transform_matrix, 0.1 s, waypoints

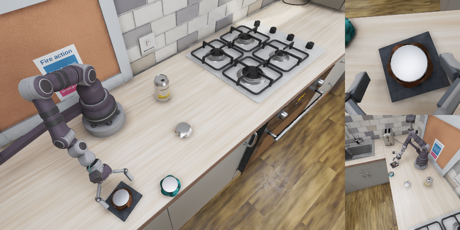R 313 -137 42, 66 8 -75, 12 -99 0, 92. Camera 600 -148 671, -48 42 -77, 71 71 -5
matrix: 0.739 0.123 0.662 0.313 0.094 -0.992 0.079 -0.137 0.667 0.003 -0.745 0.042; gripper: 0.092

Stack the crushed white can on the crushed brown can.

matrix: 0.735 0.112 0.669 0.308 0.086 -0.994 0.073 -0.107 0.673 0.004 -0.739 0.062
